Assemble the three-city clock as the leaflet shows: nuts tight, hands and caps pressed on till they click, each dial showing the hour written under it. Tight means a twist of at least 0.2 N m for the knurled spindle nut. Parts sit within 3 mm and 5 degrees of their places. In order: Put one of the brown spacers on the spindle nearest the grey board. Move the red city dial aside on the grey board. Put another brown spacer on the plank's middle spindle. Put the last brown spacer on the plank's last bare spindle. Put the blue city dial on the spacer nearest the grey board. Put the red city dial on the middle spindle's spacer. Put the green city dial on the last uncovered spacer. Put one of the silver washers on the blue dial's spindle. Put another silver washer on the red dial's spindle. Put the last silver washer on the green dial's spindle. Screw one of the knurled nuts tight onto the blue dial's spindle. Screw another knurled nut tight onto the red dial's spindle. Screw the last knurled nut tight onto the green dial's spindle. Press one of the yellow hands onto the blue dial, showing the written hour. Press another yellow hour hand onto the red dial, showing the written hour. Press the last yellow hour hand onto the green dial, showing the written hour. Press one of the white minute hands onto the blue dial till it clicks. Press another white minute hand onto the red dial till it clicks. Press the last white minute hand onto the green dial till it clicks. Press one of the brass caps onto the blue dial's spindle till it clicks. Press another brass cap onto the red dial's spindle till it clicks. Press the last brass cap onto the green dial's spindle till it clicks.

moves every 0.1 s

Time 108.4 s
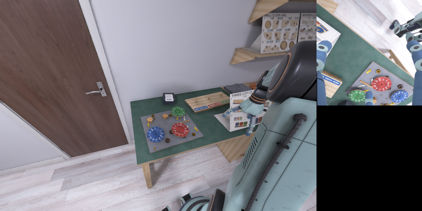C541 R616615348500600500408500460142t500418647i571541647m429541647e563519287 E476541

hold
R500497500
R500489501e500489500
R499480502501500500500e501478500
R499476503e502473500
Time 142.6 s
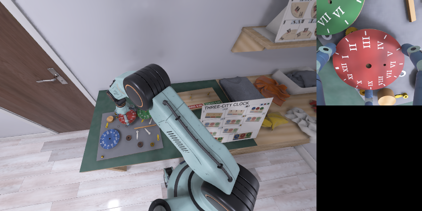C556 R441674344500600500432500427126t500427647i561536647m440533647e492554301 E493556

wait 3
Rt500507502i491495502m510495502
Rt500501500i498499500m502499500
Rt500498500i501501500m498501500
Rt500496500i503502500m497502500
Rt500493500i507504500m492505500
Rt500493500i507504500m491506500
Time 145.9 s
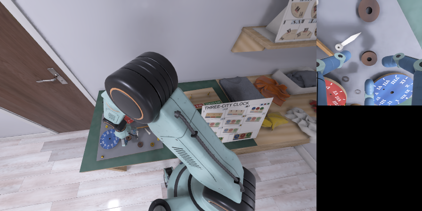C556 R449672305500600500415500447055t500456645i527516634m474515633e493536284 E493556

Rt500512489i497498497m503498498
Rt500512489i498499499
Rt500509496i498499499m502499499
Rt500500503i494497498m505497498
Rt500495503i499500500m501500500
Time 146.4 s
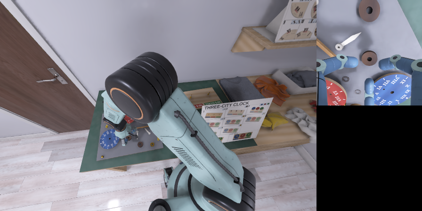C556 R449672305500600500415500447040t500468637i522513631m477513631e493537284 E493556

Rt500500497
Rt500504495i502501501
R500501500t500505496
R500505500t500501499
R499510499t500502500
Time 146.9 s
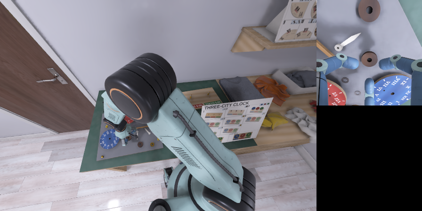C556 R448673305500600500415500447040t500471633i523514632m477514632e492537284 E493556

R499516499500500499500
R500517500
R501514500
R500508500
R500504500
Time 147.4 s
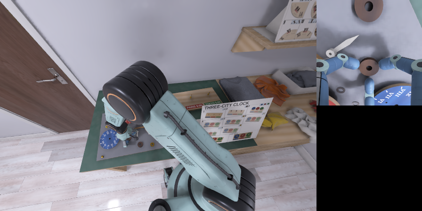C556 R448680305501600500415500447039t500472633i523514632m477514632e489542286 E493556

hold
hold
Rt500504500i497498501m502498501
Rt500505500i496498501m504498501
Ri496497500m504498500
Rt500504500i495497500m505497500
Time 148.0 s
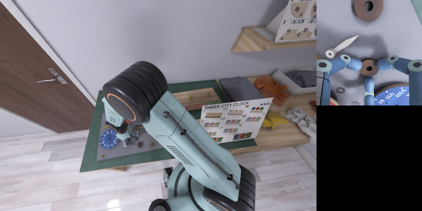C556 R448680305501600500415500447030t500477633i520511633m480512633e488542286 E493556

Ri495497500m504497500
Rt500498500i499500500m500499500
Rt500501498i496498497m503498498
Rm504498497
Ri496498497
hold
Rt500501499i497498498m503499498
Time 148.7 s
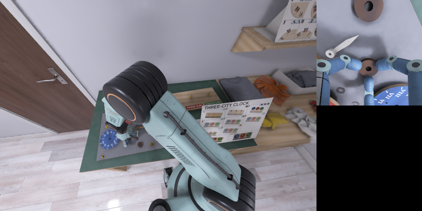C556 R448680305501600500415500447029t500477633i519511633m481511633e488542286 E493556

hold
Ri497499498
hold
R500495500
R501490500
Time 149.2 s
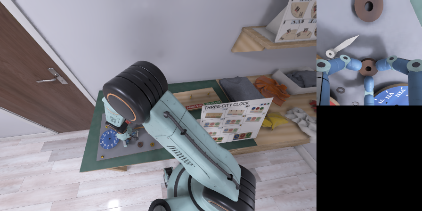C556 R448679305501600500415500447029t500476632i519510633m481511632e489542286 E493556

R508484505500502500500
R517481512500504500500
R529483521500506500500
R539488527500508500500
R543491530500509500500
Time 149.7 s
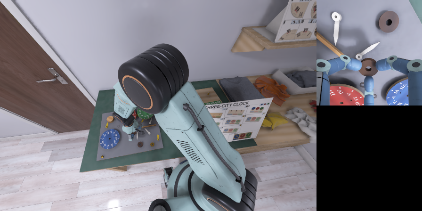C556 R460671313500600500411500455029t500476632i519511633m481511632e499534289 E493556

R544492531500510499500
R543493531500511499500t500502499
R544494531501512499500i496498498
R544494531501513499500m504498498
R543493530500513500500
